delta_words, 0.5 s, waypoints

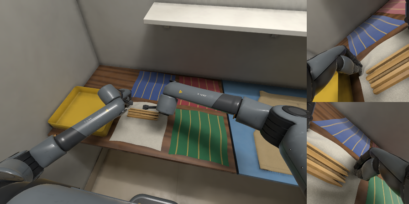R 58 611 444, 1 100 4, 20 -4 98, 1, tips 17 40 123, 24 56 125, 6 57 124, -13 40 66. L -142 610 492, 3 100 3, -19 3 -98, 0, tips 16 -43 124, 24 -53 126, 6 -52 124, -13 -41 67. Base. Head 11 50. Camera 627, 0 77 64, 100 0 0

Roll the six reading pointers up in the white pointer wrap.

R down 4 tipaway 0 open 10t500492501i500504501m500501500r500500501 L left 1 down 3 tipnear 1 open 9t500508499i500494498m500494500r500500500 B500500500
